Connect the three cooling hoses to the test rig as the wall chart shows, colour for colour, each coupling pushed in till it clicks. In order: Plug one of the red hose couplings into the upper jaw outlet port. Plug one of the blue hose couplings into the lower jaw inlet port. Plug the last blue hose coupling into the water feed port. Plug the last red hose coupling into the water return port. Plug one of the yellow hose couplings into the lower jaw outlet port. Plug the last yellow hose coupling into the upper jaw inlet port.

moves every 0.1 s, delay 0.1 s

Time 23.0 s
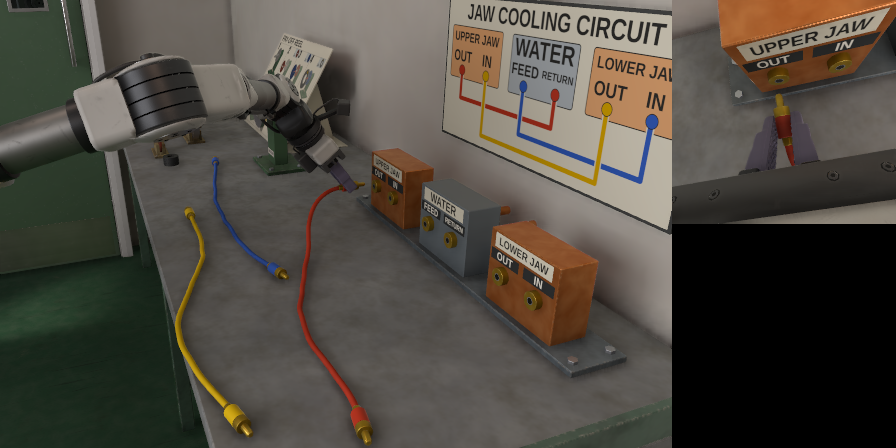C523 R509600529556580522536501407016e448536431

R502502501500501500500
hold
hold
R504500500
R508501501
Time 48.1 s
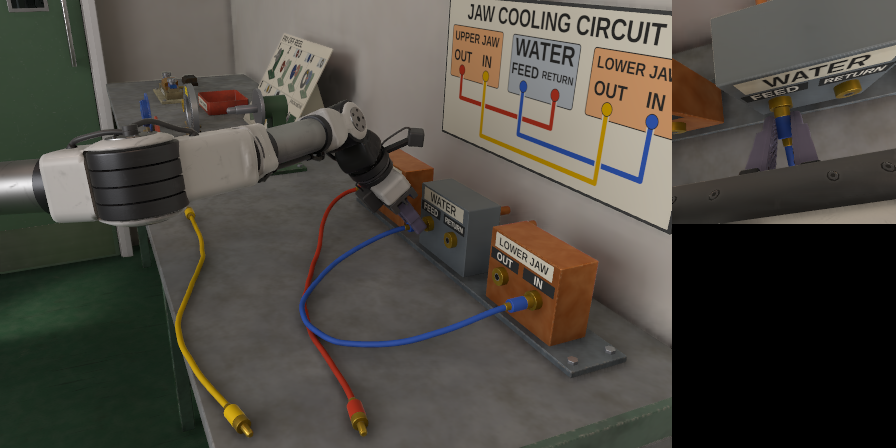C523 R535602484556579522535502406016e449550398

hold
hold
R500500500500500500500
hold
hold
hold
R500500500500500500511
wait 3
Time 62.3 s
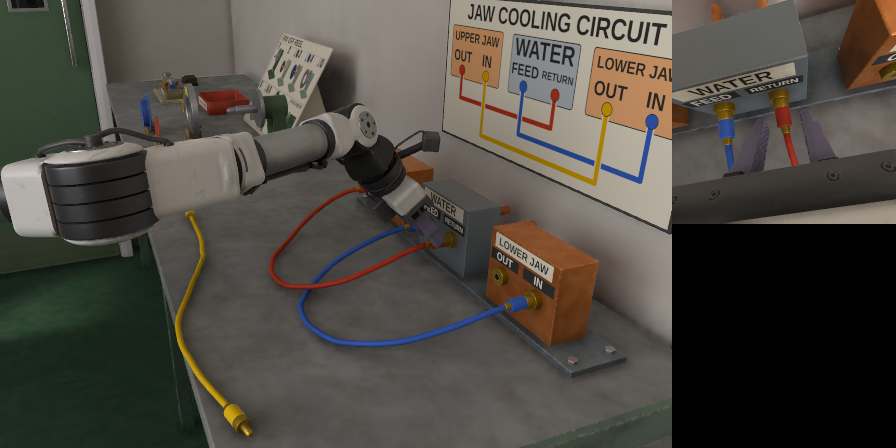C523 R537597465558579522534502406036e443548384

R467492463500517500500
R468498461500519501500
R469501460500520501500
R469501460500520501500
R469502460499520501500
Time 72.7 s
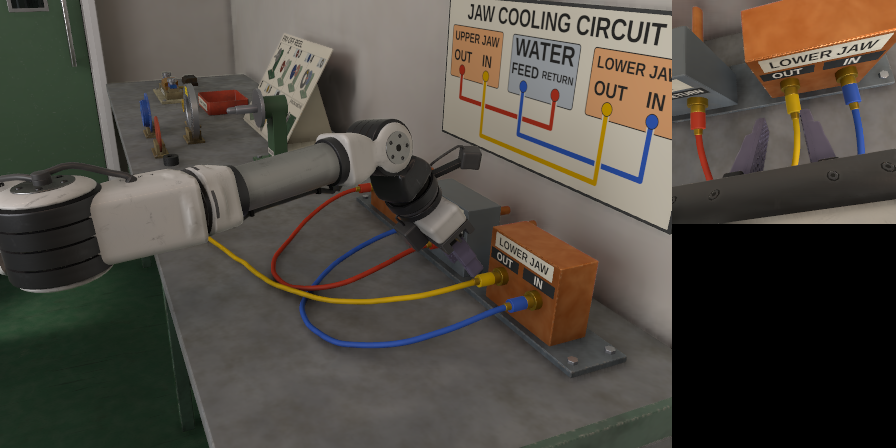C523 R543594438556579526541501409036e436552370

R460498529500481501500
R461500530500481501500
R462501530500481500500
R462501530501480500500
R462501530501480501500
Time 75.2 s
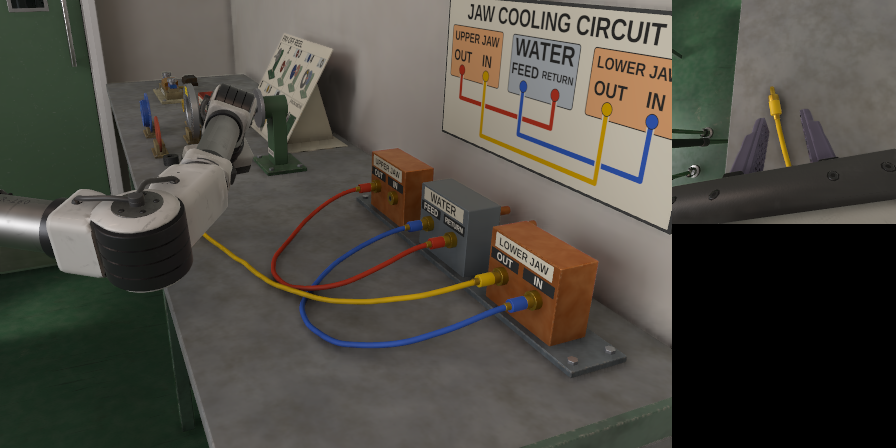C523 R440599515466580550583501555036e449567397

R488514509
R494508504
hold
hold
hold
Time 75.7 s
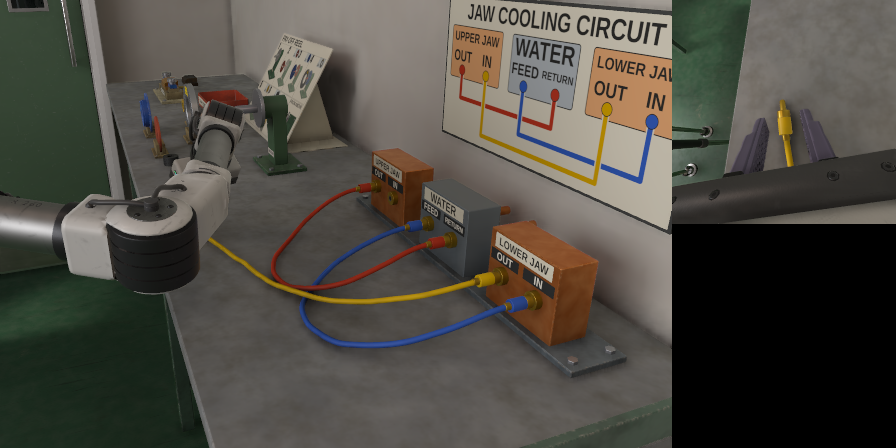C523 R434605519464579549581501559036e450570401

hold
hold
R501500501
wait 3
R497506501500502500500
R495513501499505500500
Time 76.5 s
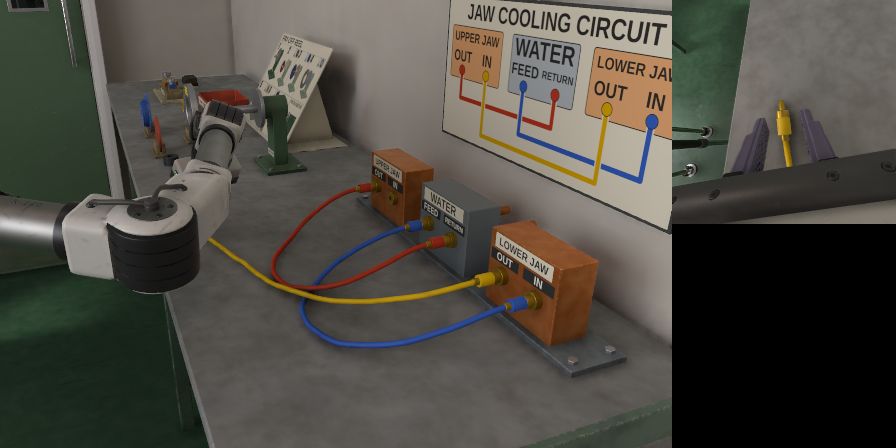C523 R434605520464579549581500559036e450570401

R495518501499506501500
R497519501500505500500
R499517500
R500512499
R500507500
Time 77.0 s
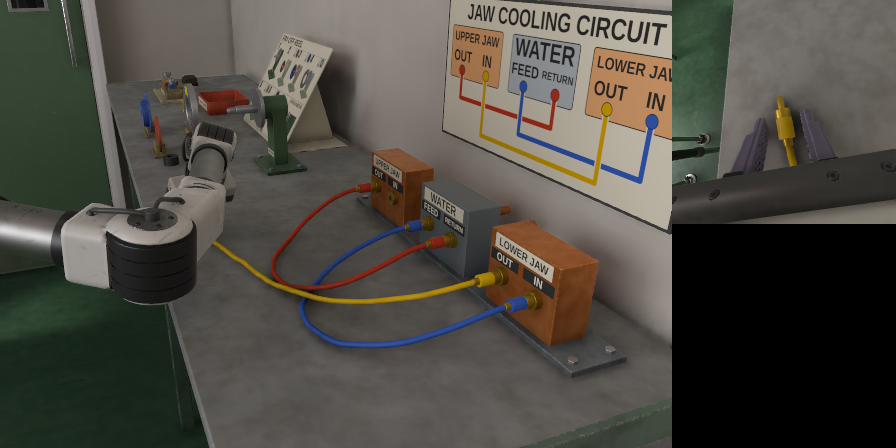C523 R432614520467579551585501553036e449573400

hold
hold
R500501500500500500464
hold
hold
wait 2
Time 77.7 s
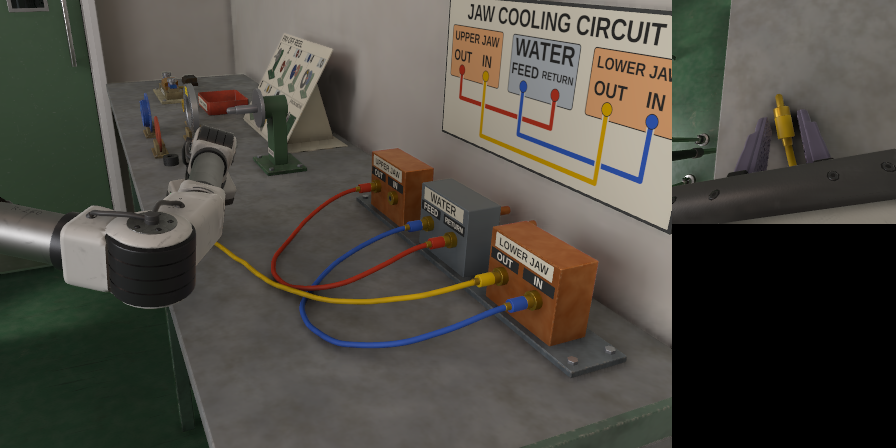C523 R432615520468579552585500552024e449574399

hold
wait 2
R503493500500501501500
R507483499500502501500
R512474499500508500500
R517470499500513500500
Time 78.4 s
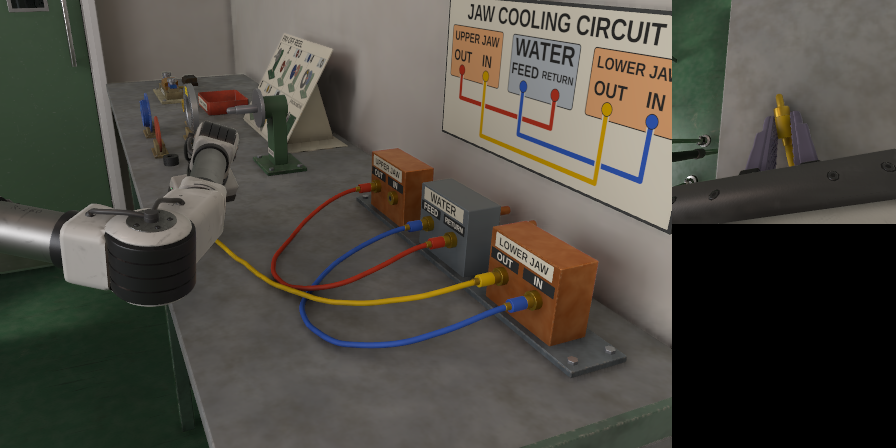C523 R433612520468579552586501551016e449572399

R520472498500517500500
R523477498500518500500
R526483497500519500500
R528487497500519500500
R529491497500519500500
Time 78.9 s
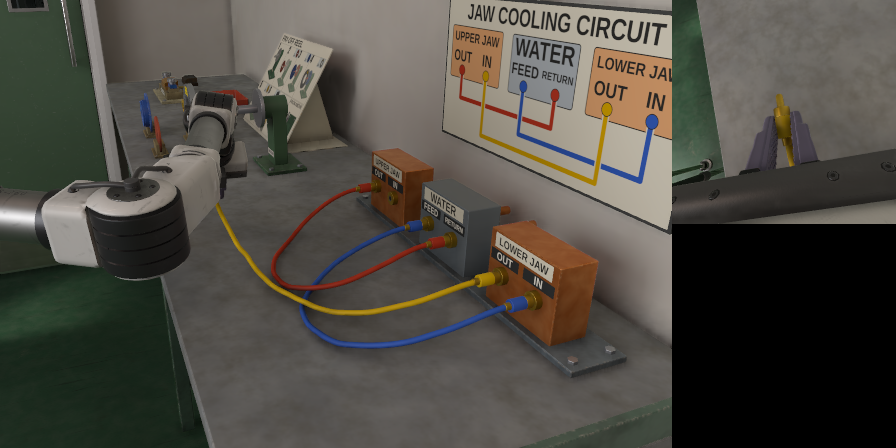C523 R445599519485579559597502523016e448561394

R530494497500519499500
R531497497500518499500e498490496
R531499496500518500500e499494499
R531500496500519500500
R531500496500519500500
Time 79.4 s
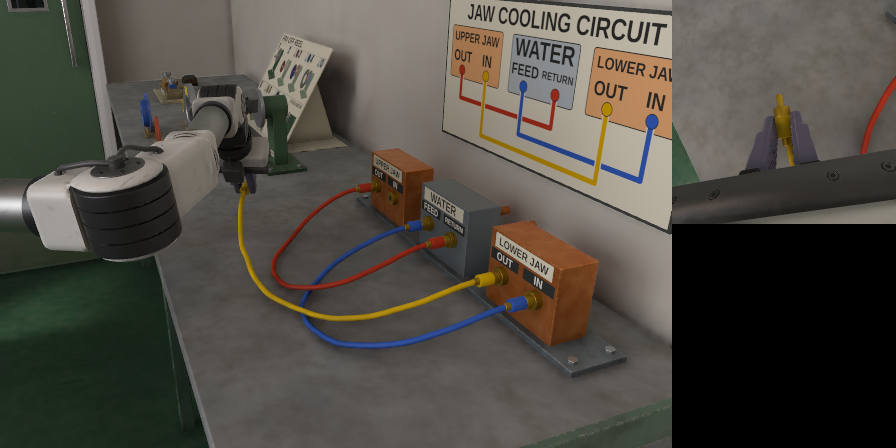C523 R461596517506579561599502489016e447555391

R531500496500519500500
R531499496500519500500
R530499496500519499500
R530499496499518499500
R530499497499518500500
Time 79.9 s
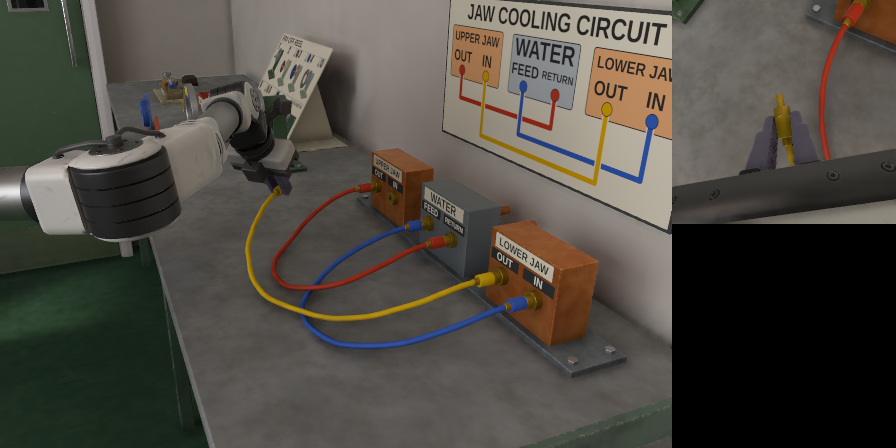C523 R478596515526579555589502455016e447550393

R531499496500519500500
R531500495500519500500
R530500496500519500500
R530500497500519500500
R530501497500519499500
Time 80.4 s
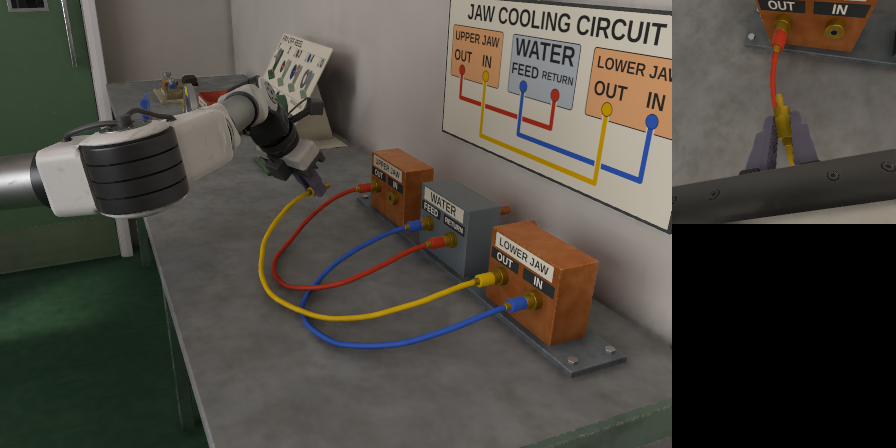C523 R494595512543580542568502427016e449547399

R530502497500518499500
R530504498500518500500
R529508501500515500500
R527511503500512500500
R521511504500507499500
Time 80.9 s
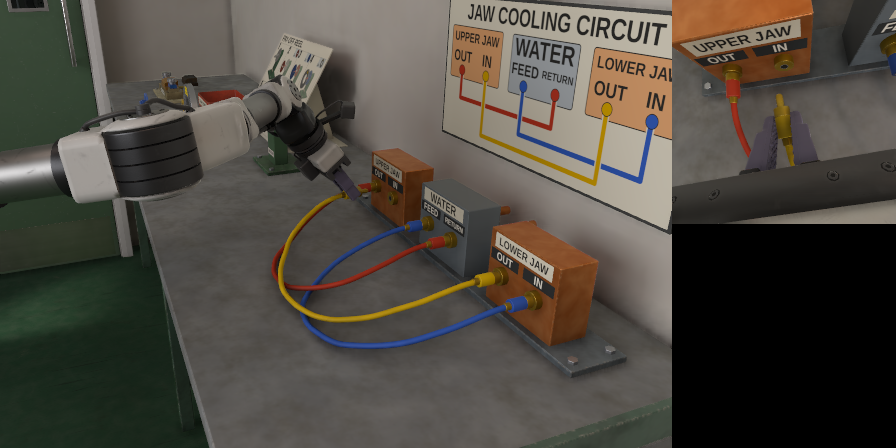C523 R510598511554580526541502409016e451547410

R514509503
R506505502500501500500
hold
R500500500
hold
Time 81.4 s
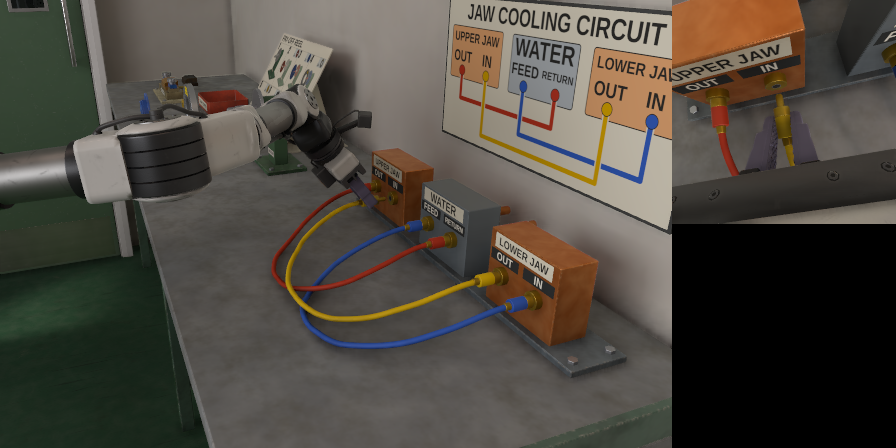C523 R517601513556580522535502406016e452550415

hold
R502500502500499500500
R505501503
R507501503
R507500503
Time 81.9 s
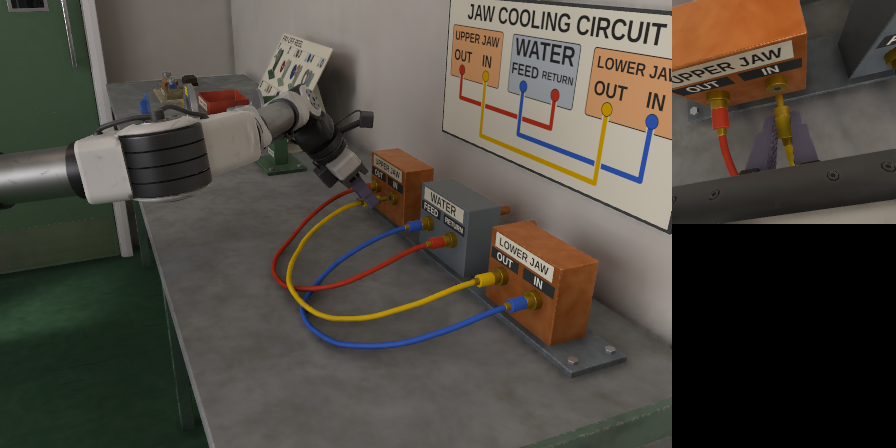C523 R518602513556580523535502406016e452550416

R509500503
R510500504
R511500504500500499500
R513500505501500497500
R513500504
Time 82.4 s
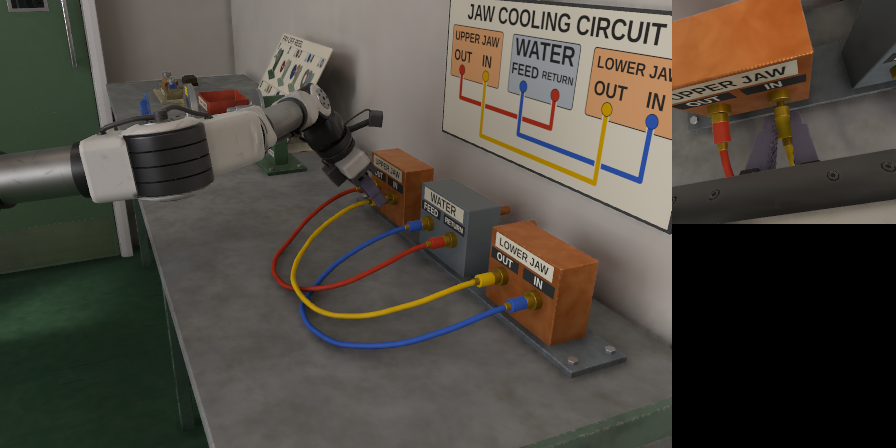C523 R522602515555580522535502406016e452551420

R515500505502500496500
R515500505
hold
R507500502501500497500
R503500500501500498500
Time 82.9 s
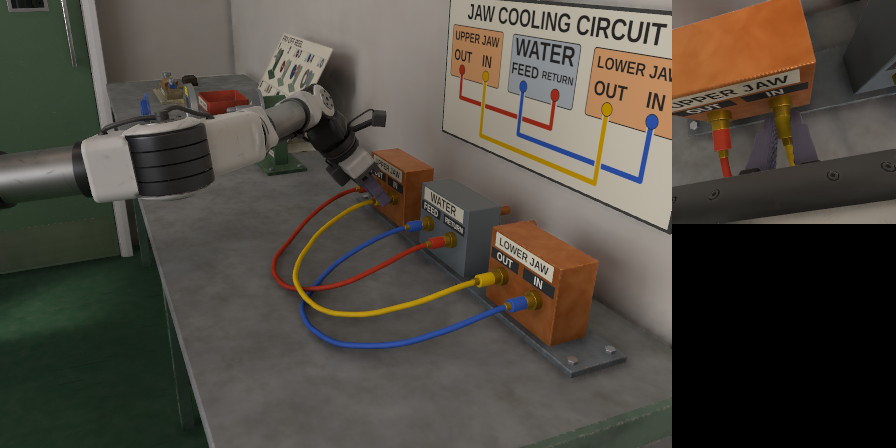C523 R523602515556580522535501406016e452552421

R500500499500500499500
R498500499500500500500
R498500499
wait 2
R500499500
hold
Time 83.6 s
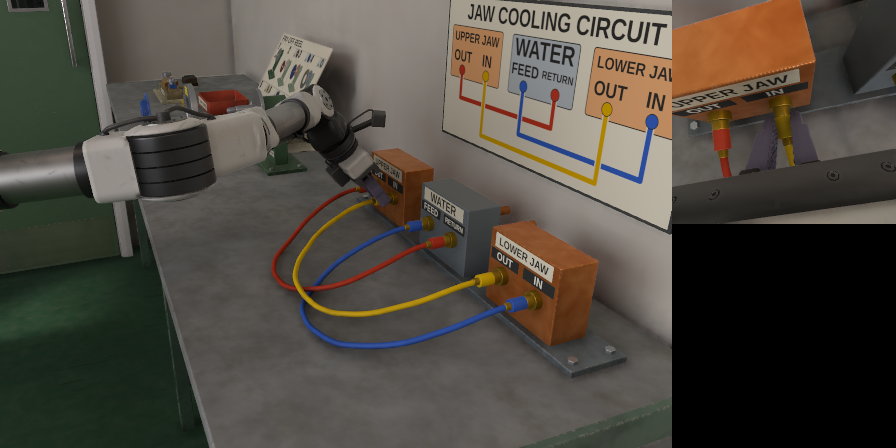C523 R523602515556579523535502406016e452551420

hold
hold
R499500499500500500511
hold
hold
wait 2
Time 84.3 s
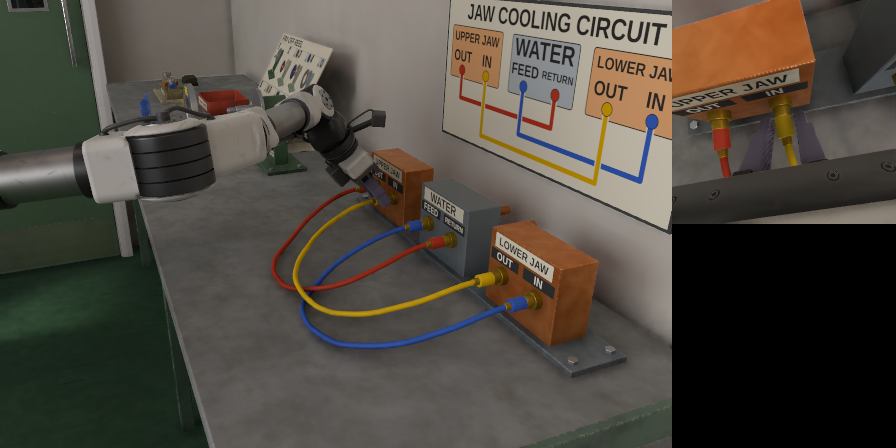C523 R523602515556580523535502406027e452551420

hold
R498497500500500500509
R493489498
R487479495
R479470491
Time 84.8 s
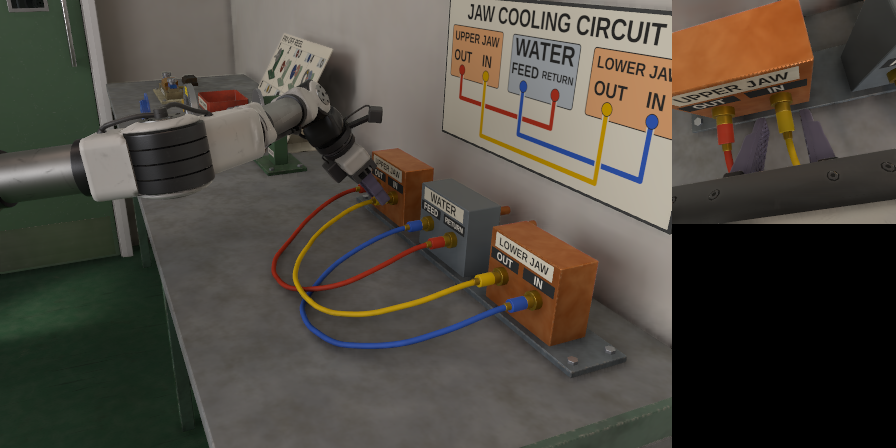C523 R521599515556580523535501407036e452550419

R472466489500500501540
R469466488500500501540
R471470488500500500538
R478477491
R486485495
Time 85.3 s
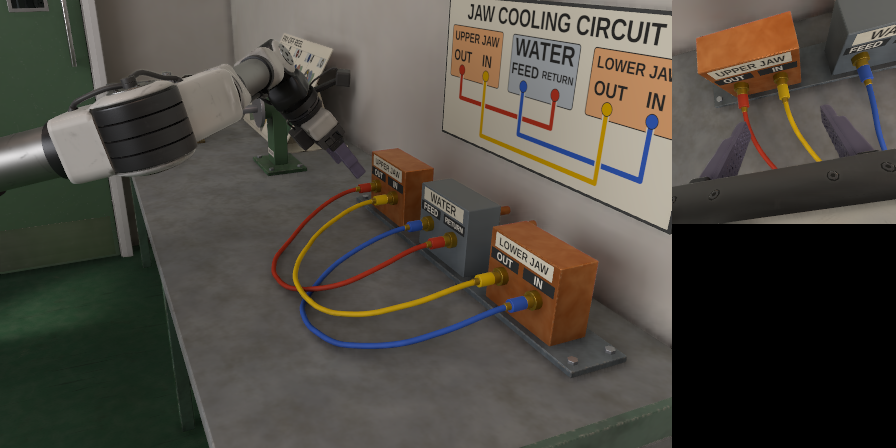C523 R506582509556579523536502407086e449539409

R493494498499500501500
R498499500
hold
hold
hold
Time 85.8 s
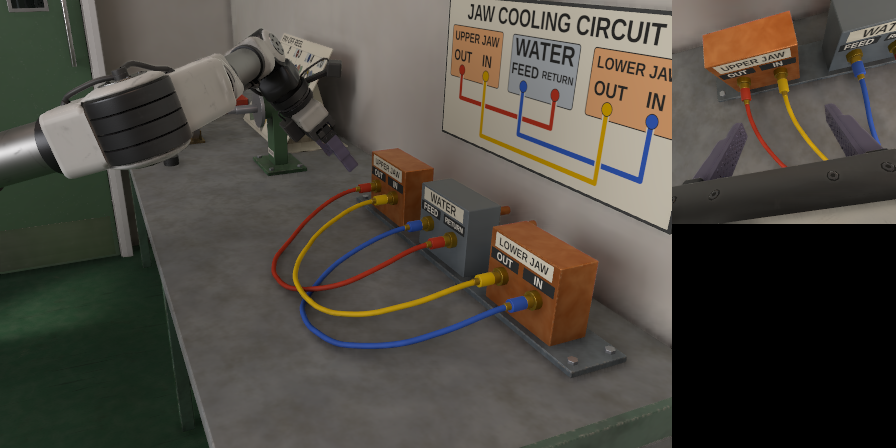C523 R504579508556580522536501407088e448537407

hold
hold
hold
hold
hold
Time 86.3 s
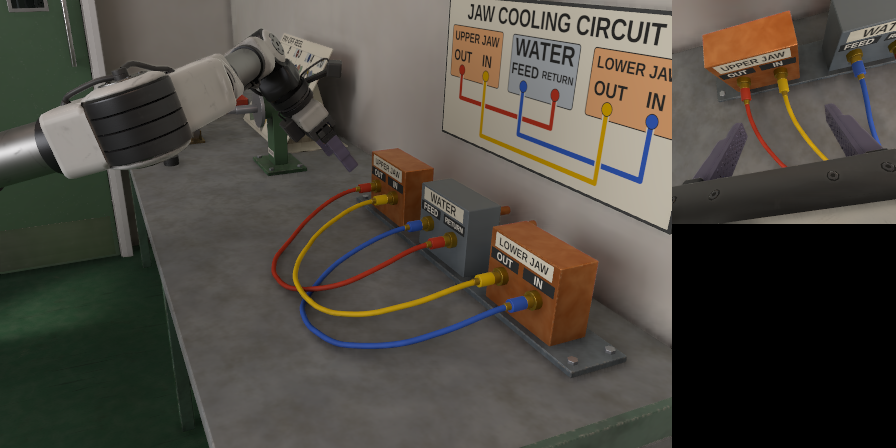C523 R504579508556580522536501407088e448537407

done
